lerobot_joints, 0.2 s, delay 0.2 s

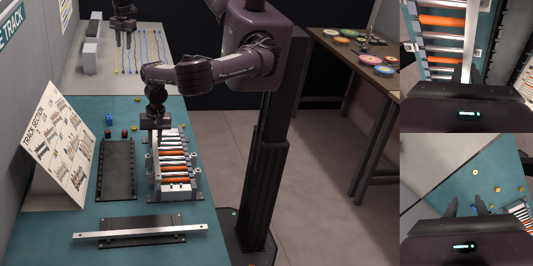R joints 136 49 -143 88 -76 28 59, 515 -389 289, 0 0 -100, -86 50 0, 40. L joints 93 37 -113 112 -70 -5 73, 406 136 102, 0 1 -100, 100 0 0, 20. Torso joints 860. Base. Camera 499 1299 898, -18 -82 -53, -98 17 8
{"right_j1.pos": 135.6, "right_j2.pos": 49.1, "right_j3.pos": -142.8, "right_j4.pos": 87.5, "right_j5.pos": -76.1, "right_j6.pos": 28.3, "right_j7.pos": 58.6, "right_grip.pos": 36, "left_j1.pos": 93.4, "left_j2.pos": 36.9, "left_j3.pos": -112.8, "left_j4.pos": 111.9, "left_j5.pos": -69.9, "left_j6.pos": -5.4, "left_j7.pos": 73.4, "left_grip.pos": 18, "t1.pos": 860.5, "forward.pos": 0.0, "left.pos": 0.0, "turn_left.pos": 0.0}

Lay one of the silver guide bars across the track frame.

{"right_j1.pos": 135.6, "right_j2.pos": 49.2, "right_j3.pos": -142.8, "right_j4.pos": 87.6, "right_j5.pos": -76.1, "right_j6.pos": 28.2, "right_j7.pos": 58.6, "right_grip.pos": 36, "left_j1.pos": 93.5, "left_j2.pos": 37.3, "left_j3.pos": -112.9, "left_j4.pos": 112.1, "left_j5.pos": -69.9, "left_j6.pos": -5.5, "left_j7.pos": 73.2, "left_grip.pos": 0, "t1.pos": 860.6, "forward.pos": -0.1, "left.pos": 0.2, "turn_left.pos": 0.0}
